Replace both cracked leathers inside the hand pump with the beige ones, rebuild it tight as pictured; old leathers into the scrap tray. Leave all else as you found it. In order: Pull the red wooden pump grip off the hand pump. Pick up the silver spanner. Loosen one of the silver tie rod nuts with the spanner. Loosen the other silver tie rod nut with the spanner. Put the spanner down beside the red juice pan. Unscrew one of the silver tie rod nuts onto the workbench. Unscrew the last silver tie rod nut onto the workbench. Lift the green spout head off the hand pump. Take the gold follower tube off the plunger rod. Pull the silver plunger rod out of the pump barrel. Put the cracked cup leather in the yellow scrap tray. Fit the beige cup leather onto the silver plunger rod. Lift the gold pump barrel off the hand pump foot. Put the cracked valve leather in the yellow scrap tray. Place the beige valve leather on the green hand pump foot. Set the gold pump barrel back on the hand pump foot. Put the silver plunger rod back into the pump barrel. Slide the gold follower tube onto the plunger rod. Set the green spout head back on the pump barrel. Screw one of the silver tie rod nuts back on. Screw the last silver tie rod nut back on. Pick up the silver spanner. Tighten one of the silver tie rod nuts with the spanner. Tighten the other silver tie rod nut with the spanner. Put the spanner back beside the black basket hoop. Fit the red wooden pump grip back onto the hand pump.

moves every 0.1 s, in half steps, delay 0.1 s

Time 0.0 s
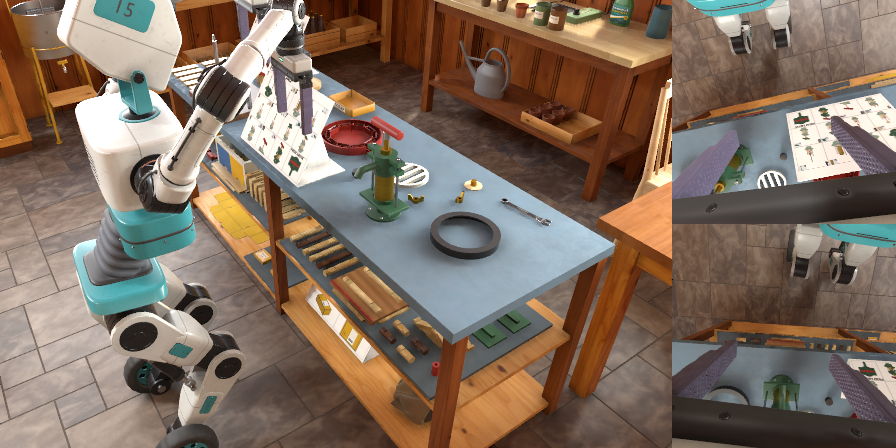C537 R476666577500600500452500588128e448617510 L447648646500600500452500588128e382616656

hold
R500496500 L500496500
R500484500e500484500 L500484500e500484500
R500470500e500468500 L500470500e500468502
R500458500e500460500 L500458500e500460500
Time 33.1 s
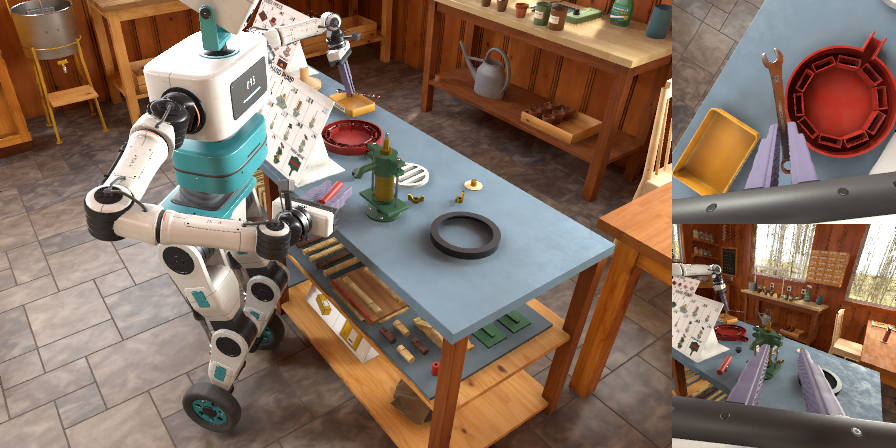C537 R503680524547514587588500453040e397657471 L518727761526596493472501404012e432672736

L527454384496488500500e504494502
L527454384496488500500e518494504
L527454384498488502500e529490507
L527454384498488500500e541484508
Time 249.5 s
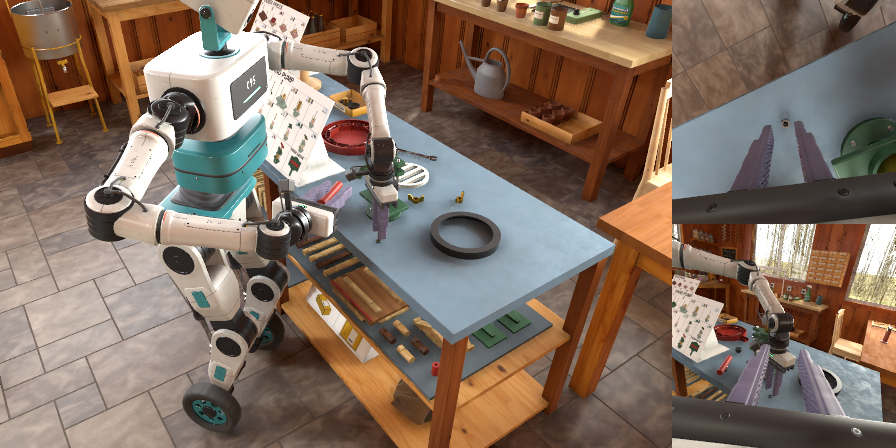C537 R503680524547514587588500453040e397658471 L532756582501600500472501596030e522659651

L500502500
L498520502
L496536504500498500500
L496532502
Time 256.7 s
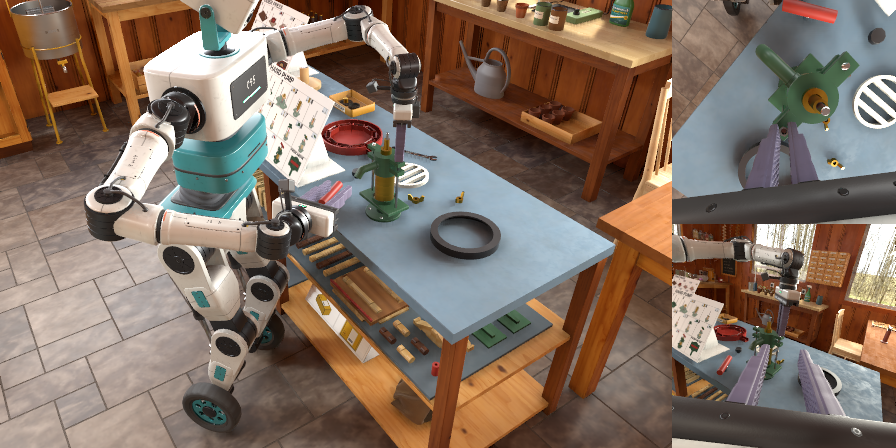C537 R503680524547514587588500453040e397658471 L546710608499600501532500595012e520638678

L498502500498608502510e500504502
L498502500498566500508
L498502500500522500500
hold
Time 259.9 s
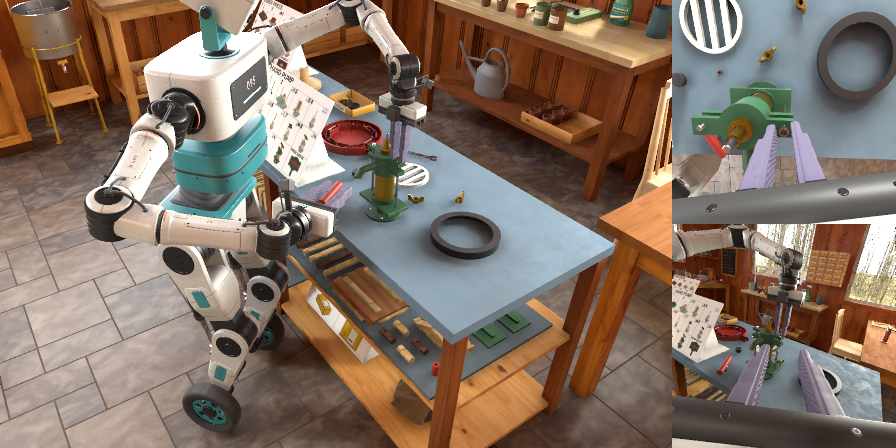C537 R503680525547514587588500453040e397658471 L546710608499600500582501442020e516623673

L500500500500478500500
hold
L500500500
hold
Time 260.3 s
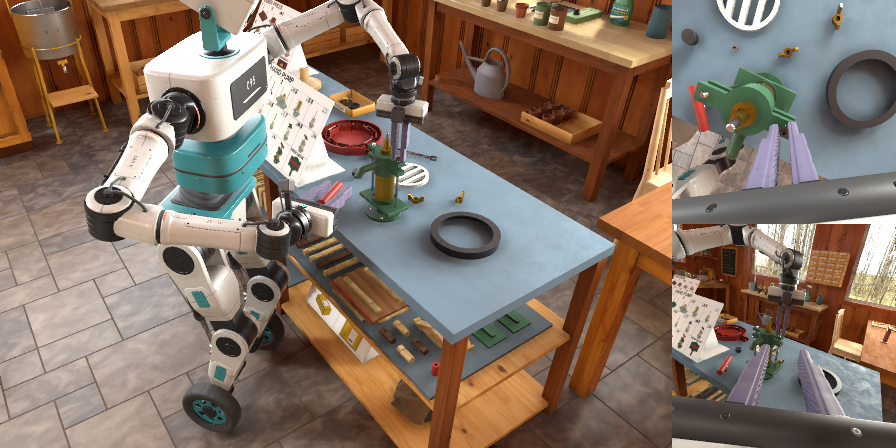C537 R503680524547514587588500453040e397658471 L545710608499600500591501459012e516622673

L500500500500508500500
L500500500500548500500
L500500500498592500500
L500500500498610500500
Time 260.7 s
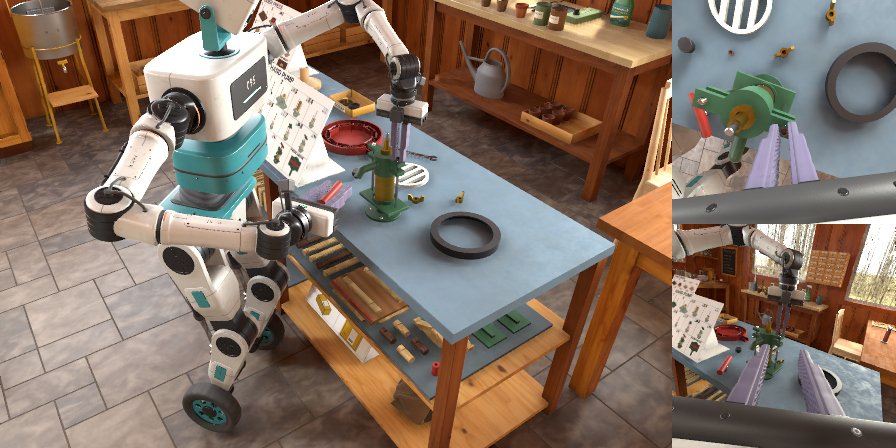C537 R503680524547514587588500453040e397658471 L545710608499600501577501437012e517624674

L500500500498612500500
L500500498498614500500
L500500498498614500500e503512506
L500500498496612500500
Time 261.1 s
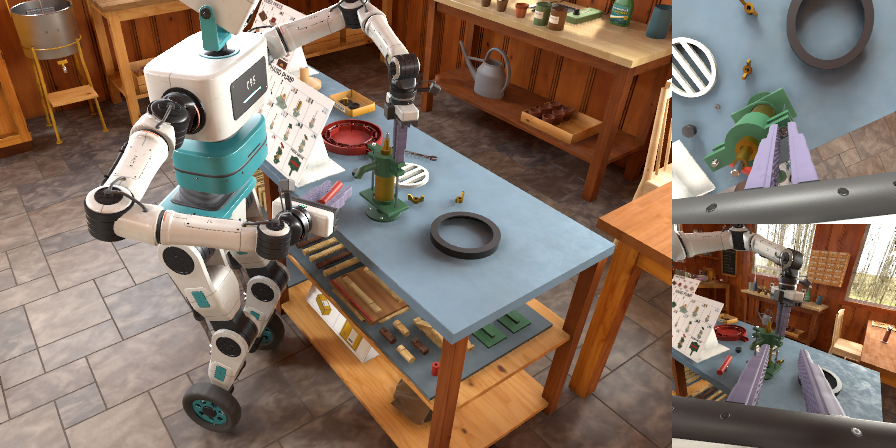C537 R503680525547514587588500453040e397658471 L545710608499600501501501400012e518628675

L500500498496612500500
L500500498498614500500
L500500498498614502500
L500500496498614502500e502510504
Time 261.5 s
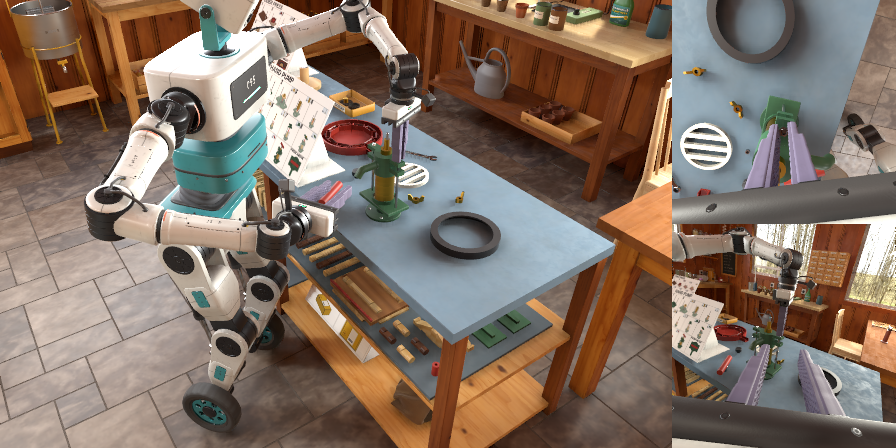C537 R503680525547514587588500453040e397658471 L545710608499600501425500434012e519632677

L500498496496614500500
L500498496496614502500
L498498496498612502500
L498498496498612500500e502508500
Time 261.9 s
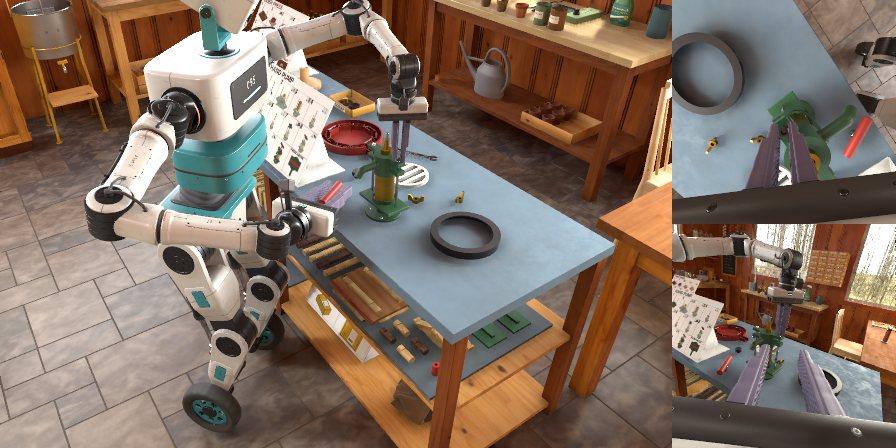C537 R503680525547514587588500453040e397658471 L546710608499600500401499516012e519634677

L498498496498614500500
L498498496498614502500
L498498496498614502500
L498498498496614502500e500504504
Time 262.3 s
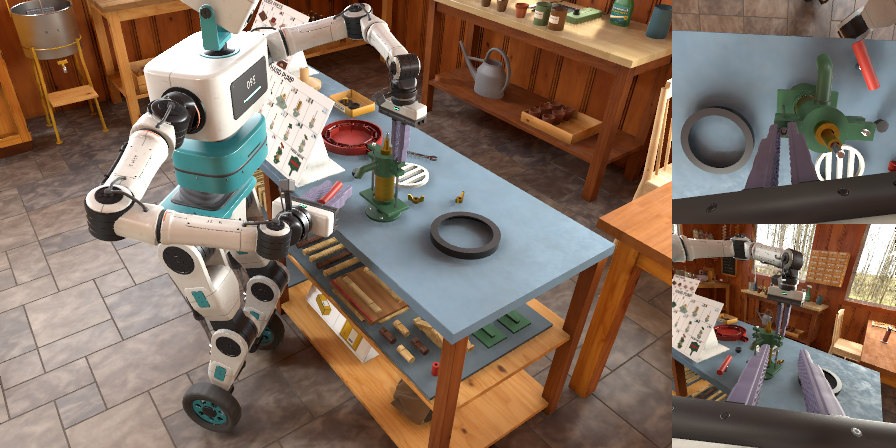C537 R503680525547514587588500453040e397658471 L546710608499600501448499586012e520637677

L498498498496614502500
L498498498498612500500
L498498498498612500500
L498498498498614500500
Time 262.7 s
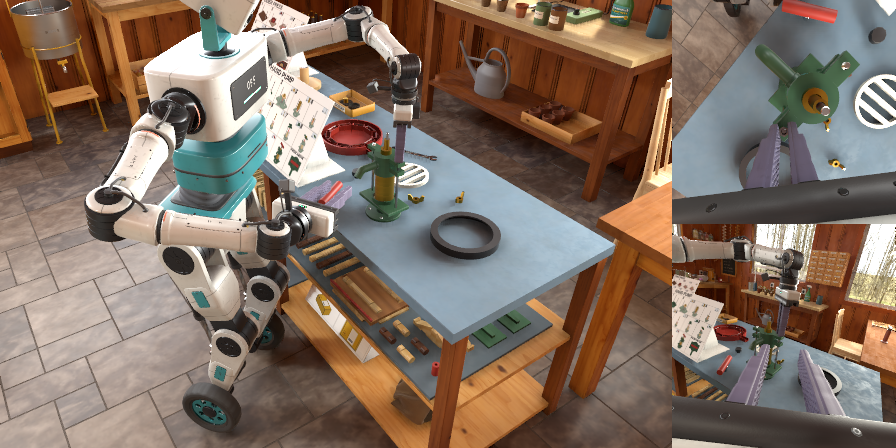C537 R503680524547514587588500453040e397658471 L546711608498600500522500598012e520638678

L498498500498606500510
L498498500498566500508
hold
hold
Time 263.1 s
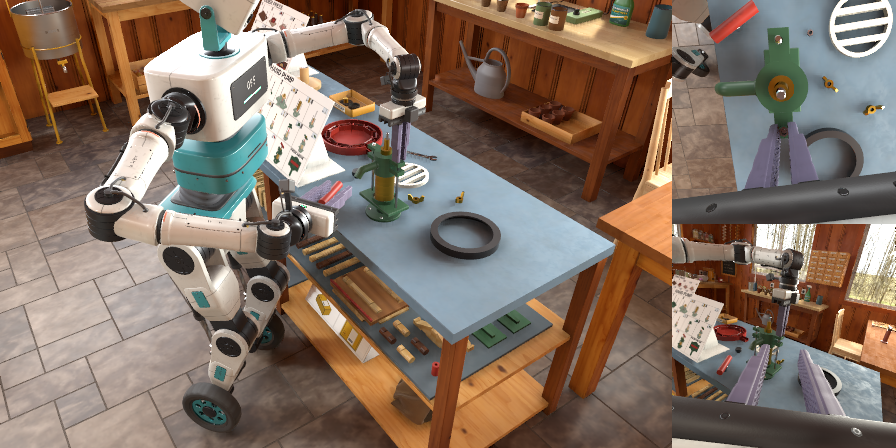C537 R503680524547514587588500453040e397658471 L546711608499600500581501558012e520640678

hold
L500500500
hold
hold
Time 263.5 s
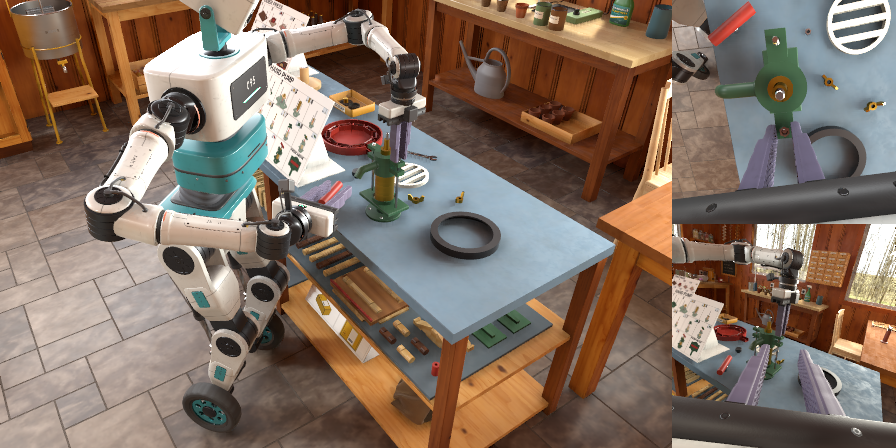C537 R503680524547514587588500453040e397658471 L545710608499600500581501558020e520640678

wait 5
L498502500
hold
L500500500
Le500494498
hold
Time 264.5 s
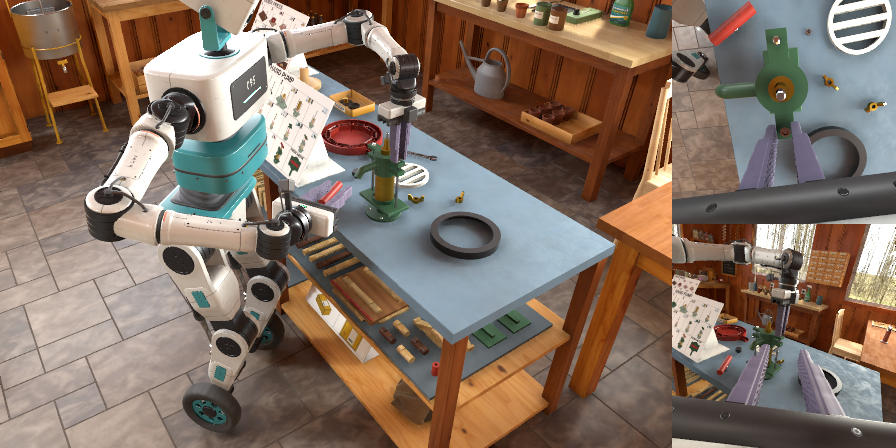C537 R503680524547514587588500453040e397658471 L545710608499600500581501558020e520640678

hold
L500502500502452500500
L500500500502404500500
L500498500500388500500e498488500
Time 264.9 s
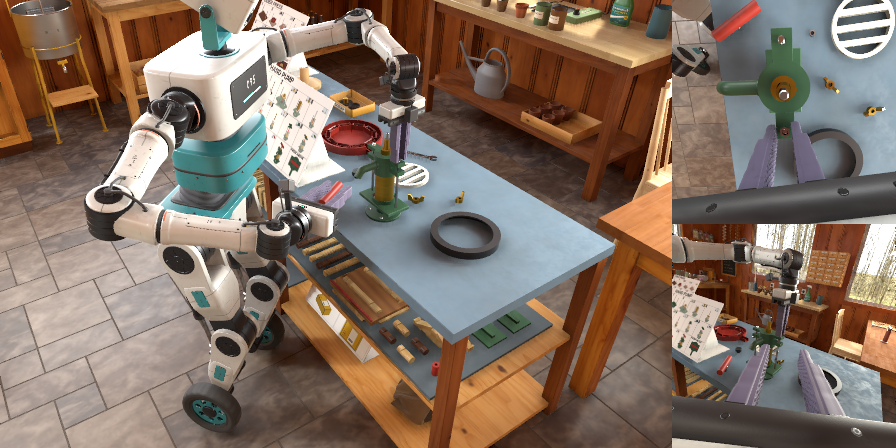C537 R503680524547514587588500453040e397657471 L545711608499600501564500577020e520639678

L500500500500386500500
L500500500502386500500
L500500500502388500500
L500500500500388500500e498488500
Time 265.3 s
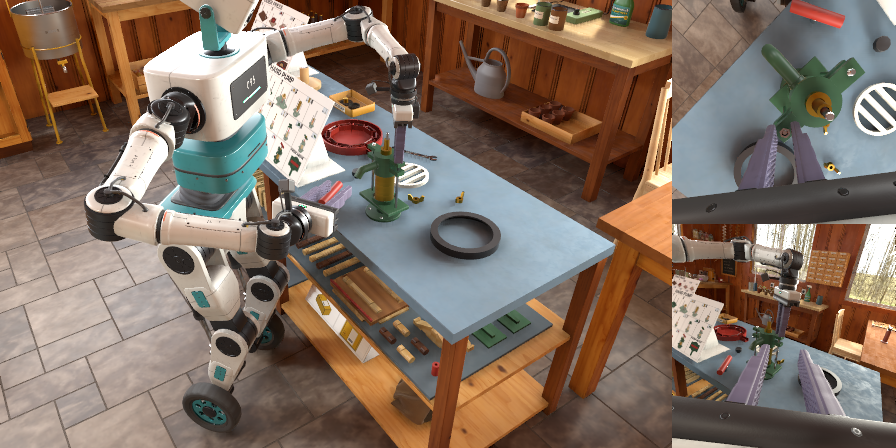C537 R503680525547514587588500453040e397658471 L545710608499600500482499598020e520637678

L500500500500386500500
L500500500500386500500
L500500500500386502500e498490498
L500500500502386502500
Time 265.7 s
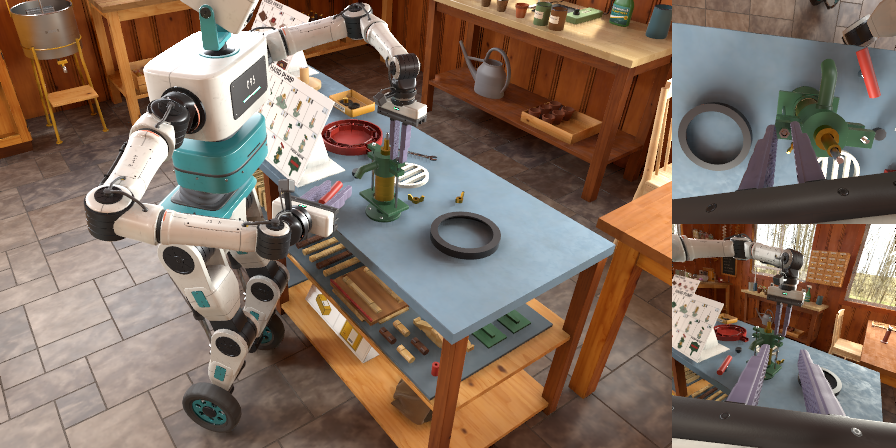C537 R503680524547514587588500453040e397658471 L545711608499600500413499550020e519635678

L500500500502388500500
L500500500502388500500e496484500
L500500500500386500500
L500498500502386498500
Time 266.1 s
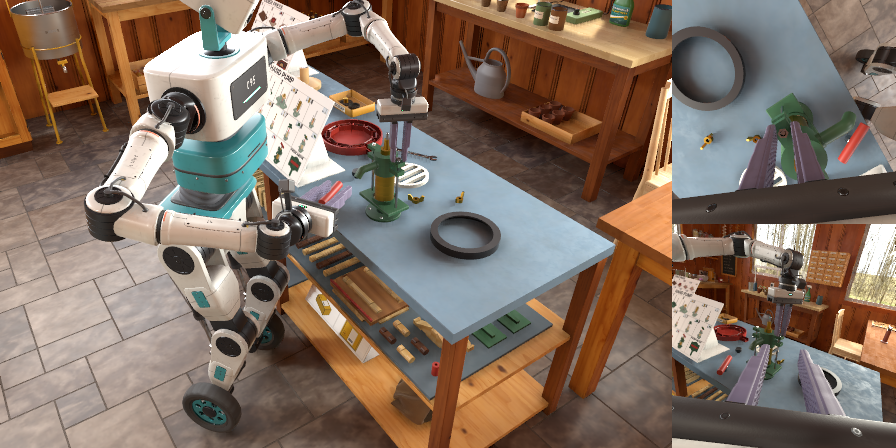C537 R503680524547514587588500453040e397658471 L545711608498600500406498465020e519632677

L500500500502388500500
L500500498500388500500e496484496
L500500500502386500500
L500500500502386500500
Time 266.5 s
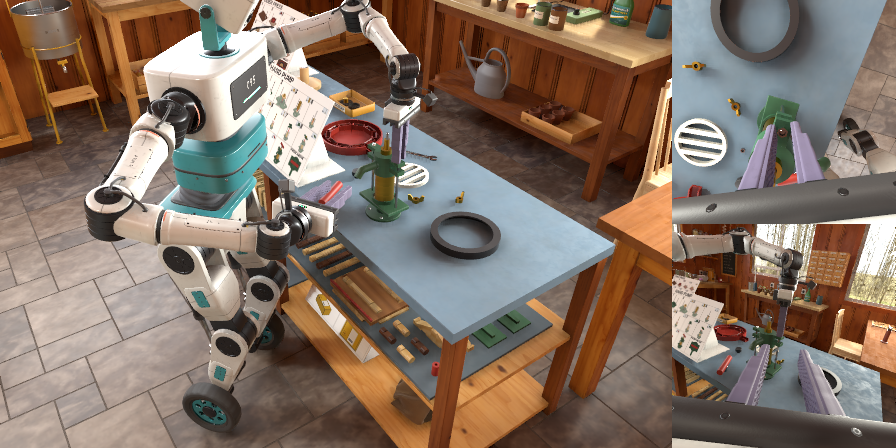C537 R503680524547514587588500453040e397658471 L545711608499600500456499410020e518629676

L500500500502386500500
L500500502502388500500e493478493
L500500500500388500500
L500498500500386500500
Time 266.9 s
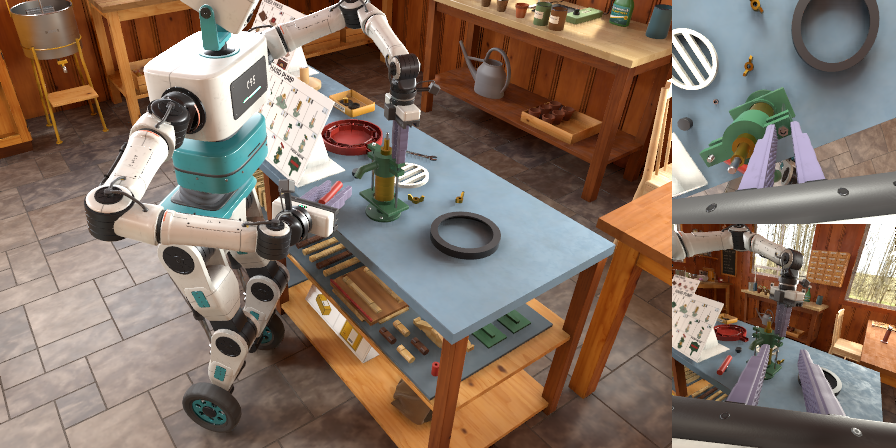C537 R503680525547514587588500453040e397658471 L545711608499600500550501413020e517625675

L500500500502394500480
L500500500502436500500
L500500500500478500500
hold
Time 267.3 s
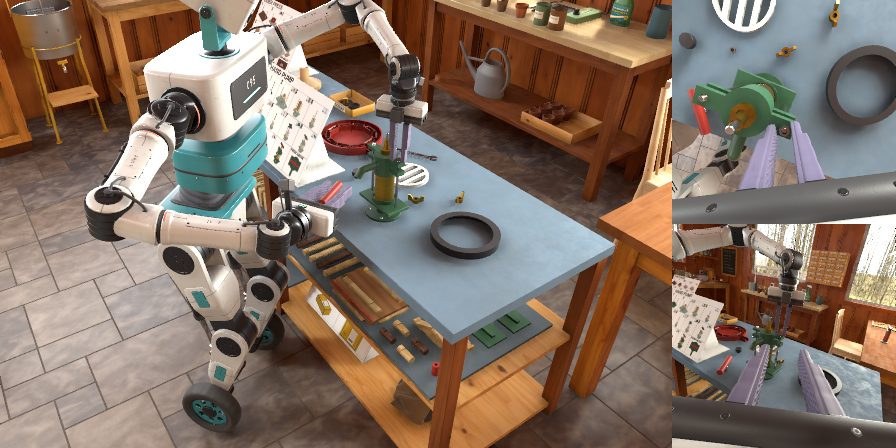C537 R503680524547514587588500453040e397658471 L545710608499600500591501458012e516623674

L500500500500508500500
L500500500500550500500
L500500500500592500500
L500500500500610500500
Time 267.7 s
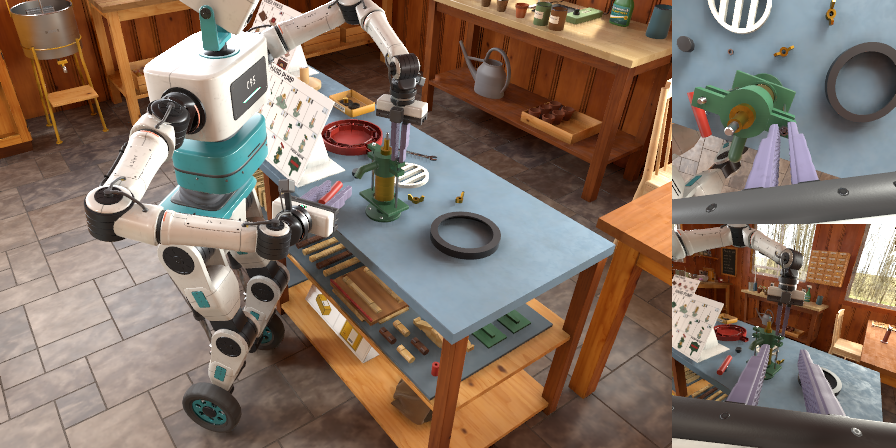C537 R503680524547514587588500453040e397658471 L545710608499600500577501437012e517625674

L500500500498614500500e503512506
L500500500498614500500
L502500498498612500500
L502500498498612500500
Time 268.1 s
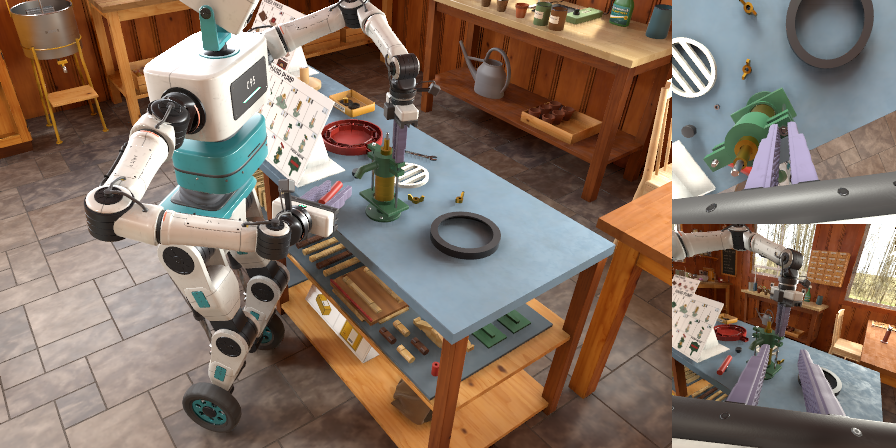C537 R503680525547514587588500453040e397658471 L545710608499600501502501400012e518628676

L502500498496614500500
L500500496496614500500e503514506
L500500496498614500500
L500500496498614500500
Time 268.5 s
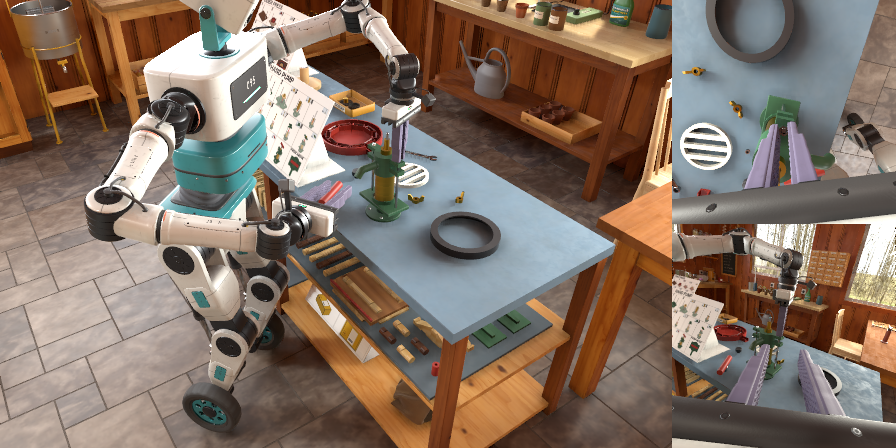C537 R503680525547514587588500453040e397658471 L545710608499600501425500434012e519631677

L501500494496612502500
L499500494496614502500e502510502
L499500494496614502500
L499500494498614502500
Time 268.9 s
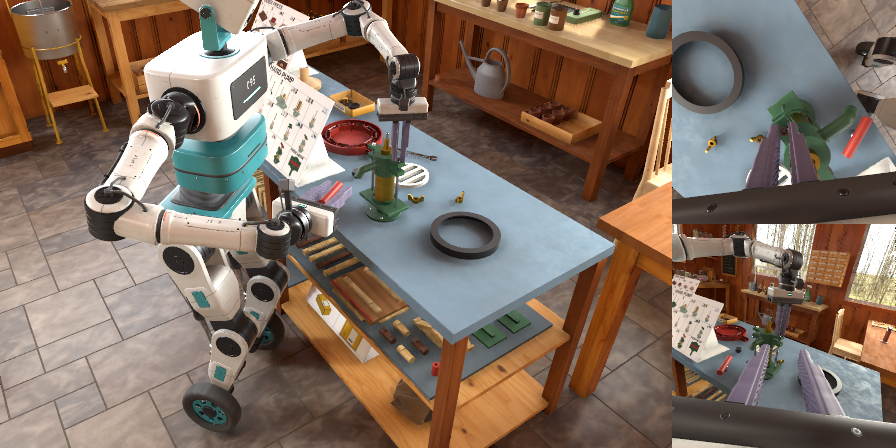C537 R503680525547514587588500453040e397658471 L546711608499600500401499516012e519634677

L497500494498614502500
L497500494496614502500e502508502
L496500496496614502500
L494500495498614502500
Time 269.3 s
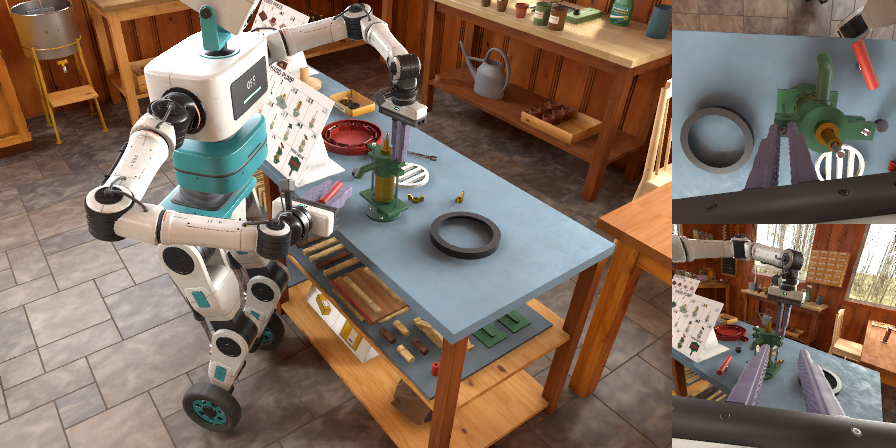C537 R503680525547514587588500453040e397658471 L546711608499600500449499586012e520636678

L494500495498612502500
L494500497498612502500
L494500497498614502500e500504502
L494500497498614502500
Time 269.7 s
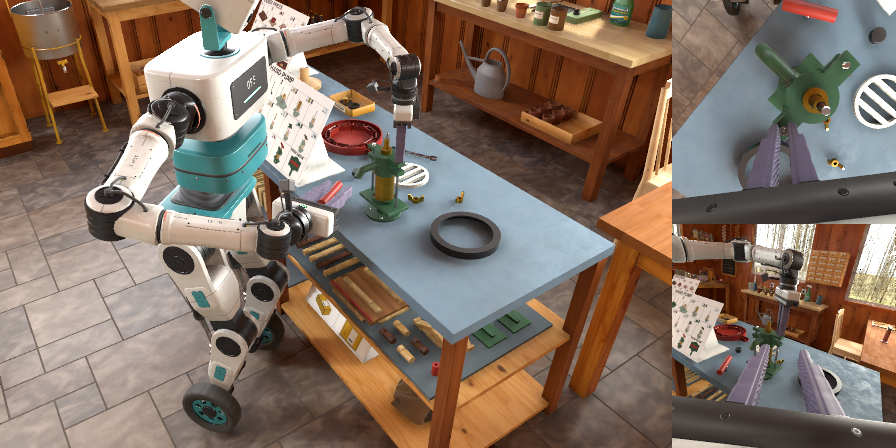C537 R503680524547514587588500453040e397658471 L546711608499600500532500595012e520639678

L494500499498606502510
L496500500498566500508
L496500500500522500500
hold
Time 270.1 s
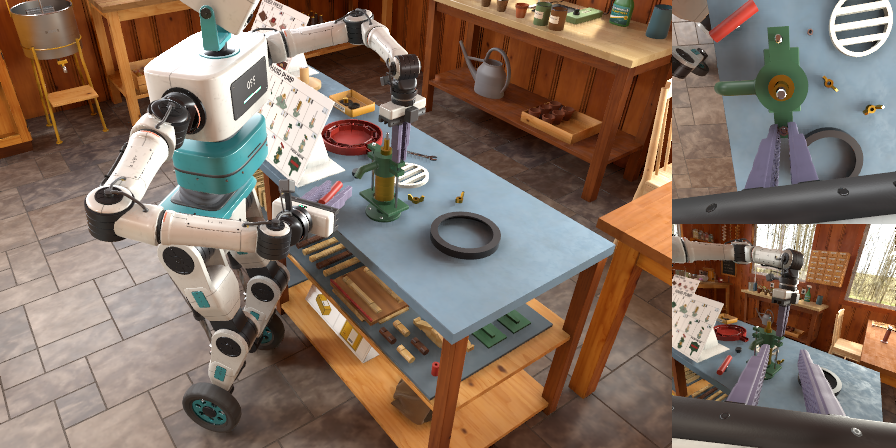C537 R503680524547514587588500453040e397658471 L546711608500600500581500558013e520640678

hold
hold
L500500500500492502500
L500500500500452500500
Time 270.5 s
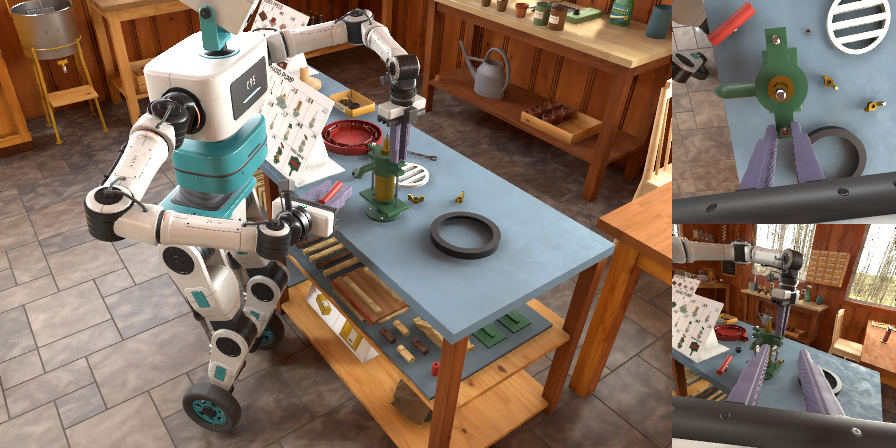C537 R503680524547514587588500453040e397658471 L545711608499600500581501559020e520640678

L500500500500408500500
L500500500502390500500e498488500
L500500500502388500500
L500500500502386500500
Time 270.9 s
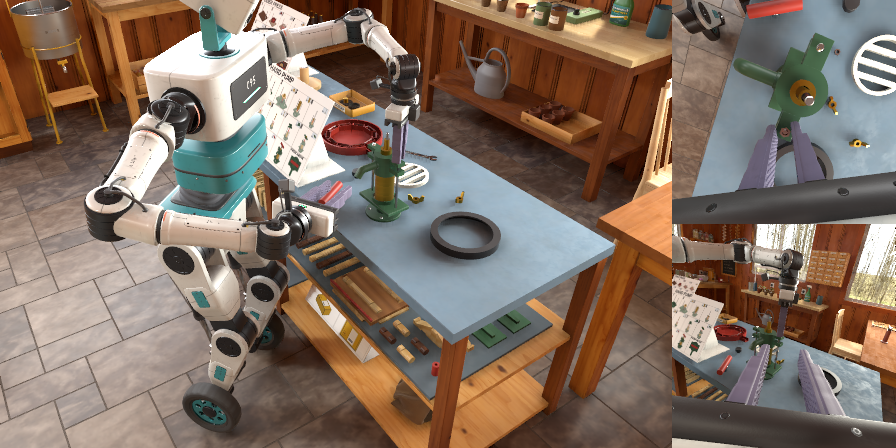C537 R503680525547514587588500453040e397658471 L545711608499600500526500597020e520638678

L500500500500386500500e498490500
L500500500500388500500
L500500500500388500500
L500498500500386500500e498488500
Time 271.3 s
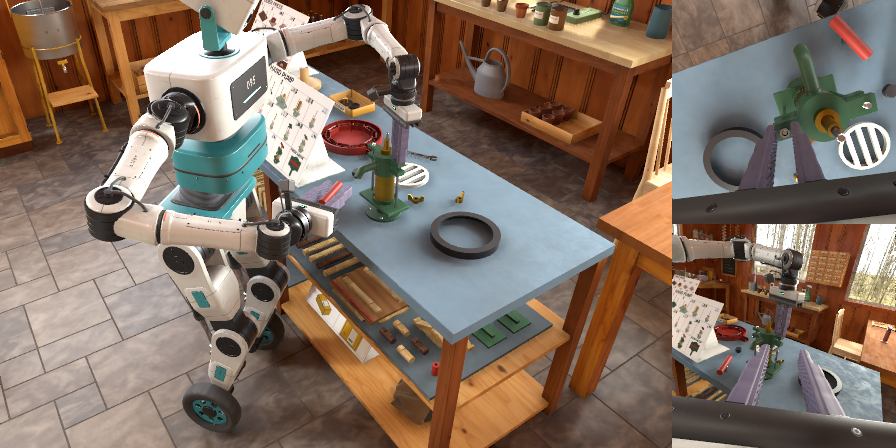C537 R503680524547514587588500453040e397658471 L545711608499600500443499582020e520636678

L500500500502386502500
L500500500502386502500
L500500500502386500500e496486500
L500500500500388498500
